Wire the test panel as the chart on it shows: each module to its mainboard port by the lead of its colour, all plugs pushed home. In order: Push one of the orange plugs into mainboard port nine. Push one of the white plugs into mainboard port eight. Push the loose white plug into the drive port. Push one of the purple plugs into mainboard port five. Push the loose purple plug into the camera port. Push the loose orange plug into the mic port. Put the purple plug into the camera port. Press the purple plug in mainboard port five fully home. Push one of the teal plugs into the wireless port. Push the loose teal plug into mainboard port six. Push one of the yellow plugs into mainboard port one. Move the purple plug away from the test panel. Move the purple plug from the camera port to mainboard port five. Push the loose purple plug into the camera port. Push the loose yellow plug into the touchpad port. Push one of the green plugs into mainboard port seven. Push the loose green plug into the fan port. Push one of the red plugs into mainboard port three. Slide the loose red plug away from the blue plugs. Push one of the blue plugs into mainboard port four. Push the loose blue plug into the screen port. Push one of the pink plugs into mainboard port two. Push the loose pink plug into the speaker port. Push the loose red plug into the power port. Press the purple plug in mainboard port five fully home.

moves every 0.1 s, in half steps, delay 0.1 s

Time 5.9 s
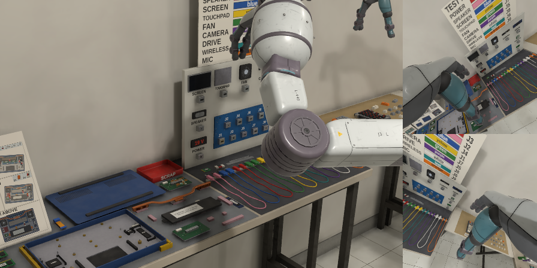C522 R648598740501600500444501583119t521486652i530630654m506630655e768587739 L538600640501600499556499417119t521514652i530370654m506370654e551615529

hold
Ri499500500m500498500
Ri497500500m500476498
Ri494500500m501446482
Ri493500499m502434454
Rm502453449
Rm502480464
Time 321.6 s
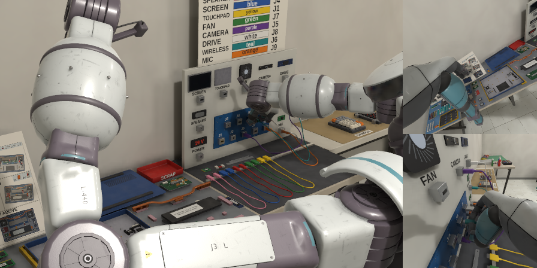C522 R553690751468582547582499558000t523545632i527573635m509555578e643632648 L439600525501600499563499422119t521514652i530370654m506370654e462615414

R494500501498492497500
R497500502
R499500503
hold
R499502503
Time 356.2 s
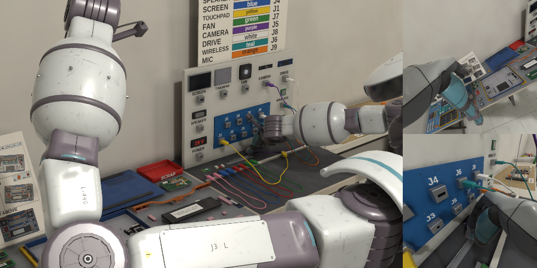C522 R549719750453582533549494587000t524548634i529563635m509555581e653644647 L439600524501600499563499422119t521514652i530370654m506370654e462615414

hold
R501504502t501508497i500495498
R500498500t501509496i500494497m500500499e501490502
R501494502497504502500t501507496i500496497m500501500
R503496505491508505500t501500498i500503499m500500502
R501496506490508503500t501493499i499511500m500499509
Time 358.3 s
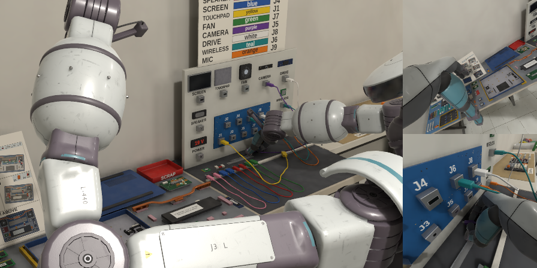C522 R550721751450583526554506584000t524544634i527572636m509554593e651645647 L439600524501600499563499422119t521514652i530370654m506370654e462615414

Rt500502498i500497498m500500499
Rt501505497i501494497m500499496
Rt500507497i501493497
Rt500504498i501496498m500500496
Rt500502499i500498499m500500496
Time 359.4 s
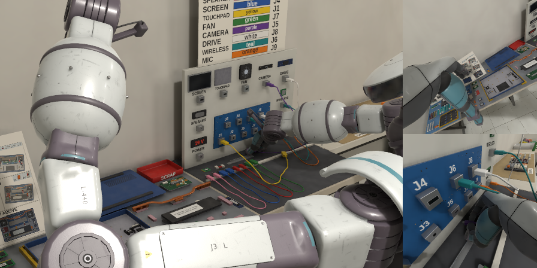C522 R550721751450583526554506584000t524544633i527571635m509554584e651645647 L439600525501600499563499422119t521514652i530370654m506370654e462615414

R499488498
R500482493
R501476483e517482501
R503472470498502501500e526478501
R508464455498504501500e540478501
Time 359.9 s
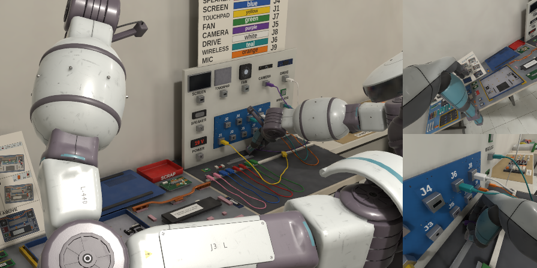C522 R550717748450583526554506584000t524544633i527571635m509554584e655641647 L439600525501600499563499422119t521514652i530370654m506370654e462615414

R516464446498504501500t500503499m500501499e554478500
R529468443i501497499m500501498e562480498
R540476443498502501500t500504498i501496498m500501497e565482496
R547498450497504502500t501505498i501495498m500501497e563492492
R549520461e551506492
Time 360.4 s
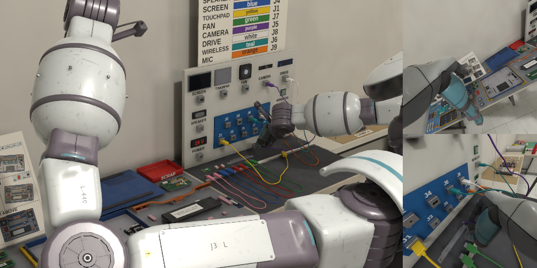C522 R556709735450582527557507582000t524545633i527571635m509555582e668637647 L439600525501600499563499422119t521514652i530370654m506370654e462615414

R534536479498502501500t501506497i501494497m500500498e534510494
R517540494498502501500
R506528499t500505498i500495498m500500499
Rt500503499i500497499
Rt500502499m500500502
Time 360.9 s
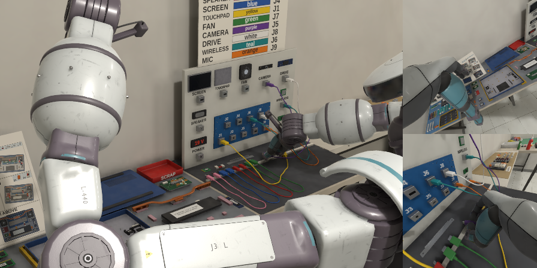C522 R564716730450582527559509581000t525545633i527571635m509556579e675639646 L439600525501600499563499422119t521514652i530370654m506370654e462615414

hold
Rm500499503
Rt500503499
hold
hold
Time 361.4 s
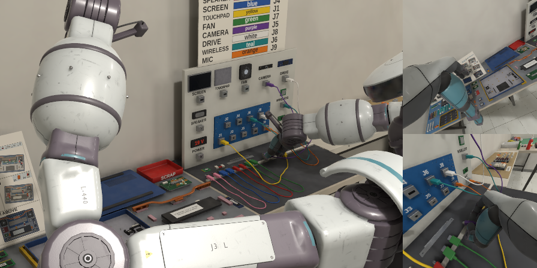C522 R564716730450582527559509581000t524544633i527571635m509555582e675639646 L439600525501600499563499422119t521514652i530370654m506370654e462615414

hold
hold
hold
hold
hold
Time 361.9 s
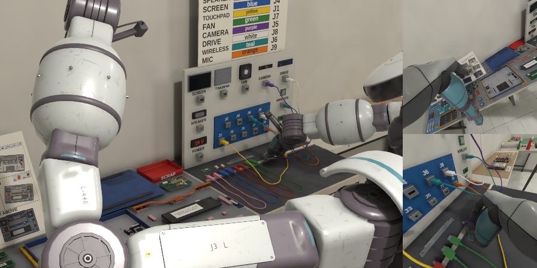C522 R564716730450582527559509581000t524544633i527571635m509555582e675639646 L439600524501600499563499422119t521514652i530370654m506370654e462615414

hold
R504500495500492500500
R507500489502484499500
R511502484502476499500m500500501
R512506481503472498500
R512510481504472500500t501504499
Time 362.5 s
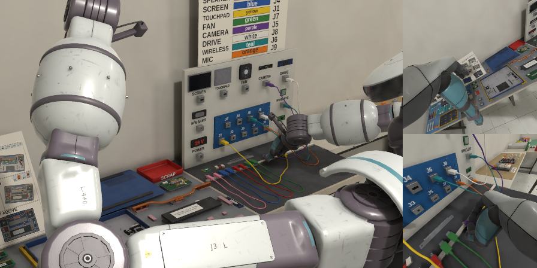C522 R565716727448582522549508587000t524544633i527571635m509555582e680639645 L439600525501600499563499422119t521514652i530370654m506370654e462615414

R508512483503472501500t501503499m500500499e534494491
R505514490502474499500t501504499
R504512495502480499500t500504498i501496498m500501498
R503514498500488500500t500505498m500501498
R502508499t500504498
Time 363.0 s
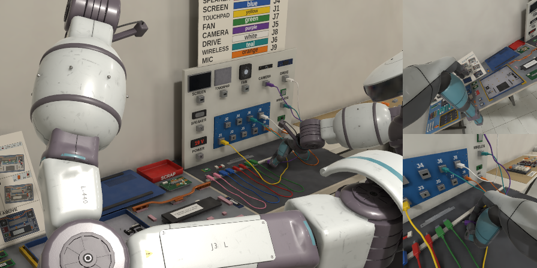C522 R567720723445583512528505596000t525545633i527571636m509555581e688638643 L439600524501600499563499423119t521514652i530370654m506370654e462615414

R500504500t500501500i500499500m500499500
R500502500t501500500i499500500m500499502
Rt500499500i499501500
Rt500499500m500500501
Rt500498500i500501500
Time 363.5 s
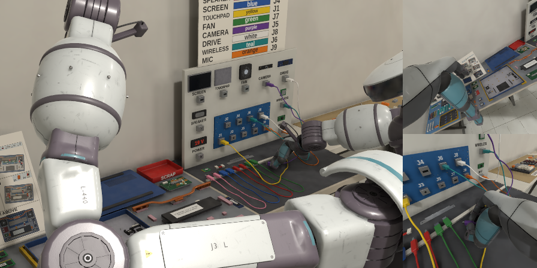C522 R567721723445583510526505596000t525544633i527572636m509555582e688639643 L439600524501600499563499422119t521514652i530370654m506370654e462615414

Rt500496500i500503500
Rt500493500i499508499m500500503
Rt500493500i499508499m500499507
Rt500496500m500500507
Rm500500506
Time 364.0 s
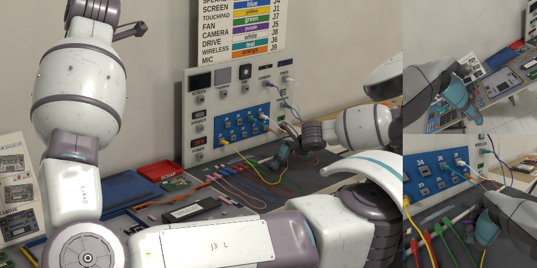C522 R567721723445583511526505596009t524537633i526579635m509554585e688639643 L439600525501600499563499422119t521514652i530370654m506370654e462615414

Rm500500504
Rt500499500i500501500
R499498498504508500500m500500502
R500498496506516499500
R498500492506518499500
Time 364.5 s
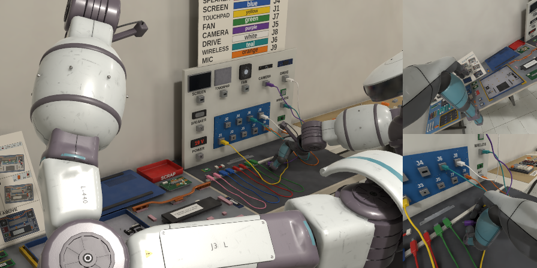C522 R567721723445582514530503595013t524535633i526582635m509554592e688640643 L439600525501600499563499422119t521514652i530370654m506370654e462615414

R497498495506516499500
R496498498504510500500
R499500498502504499500
hold
hold
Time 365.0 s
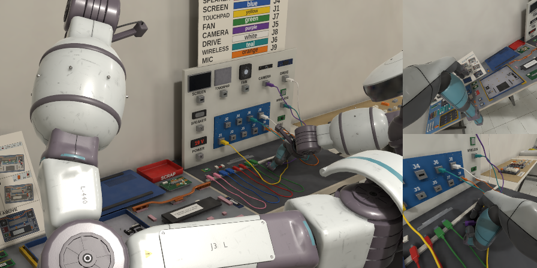C522 R567720722448582522539500592013t524535633i526582635m509554593e686641643 L439600525501600499563499422119t521514652i530370654m506370654e462615414

hold
R501502502504500507500
R503504501506500513500
R502506499503500510500e510502497
R500502500
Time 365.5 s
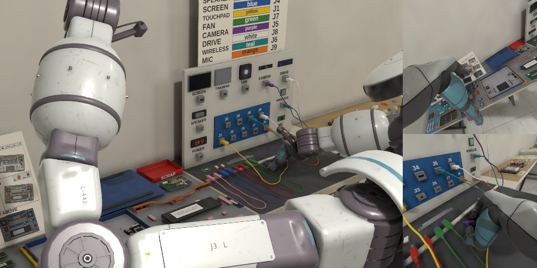C522 R567721722444579524539499592013t524535633i526582635m509554593e687643642 L439600524501600499563499422119t521514652i530370654m506370654e462615414

R499502503
R499502505
R499502505
R499502505
Rt499500500
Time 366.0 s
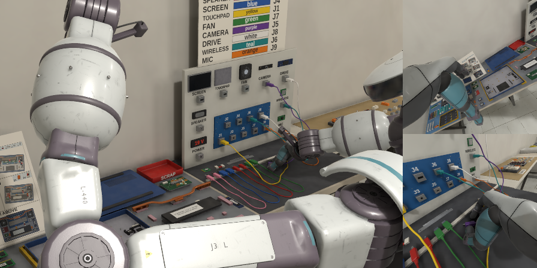C522 R567721723443578525539499592013t525535633i526582635m509554593e687642642 L439600524501600499563499422119t521514652i530370654m506370654e462615414

hold
hold
R503498501502498508500t500501500i500499500
R505494501503494517500t500503499i500497499m500500498
R508496502502492520500t501505498i501495498m500499496
